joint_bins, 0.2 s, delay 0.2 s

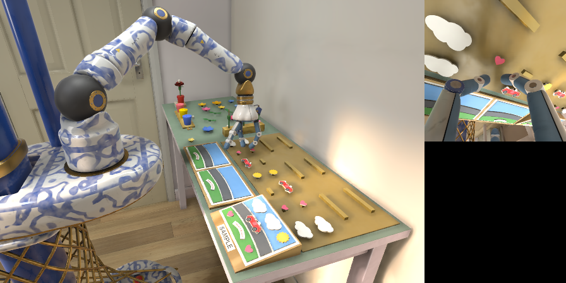R joints -49 59 -47 89 35 56 82, 539 114 40, -6 -22 -97, 5 -97 22, 84, tips 0 -19 146, 17 10 147, -97 56 127. Torso joints 527. Base. Camera 191 -660 470, 25 86 -44, 96 -29 -3

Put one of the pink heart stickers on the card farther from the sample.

129 130 128 125 130 129 135 151 128 128 128 128 128 128 128 128 128 128 128 128 128
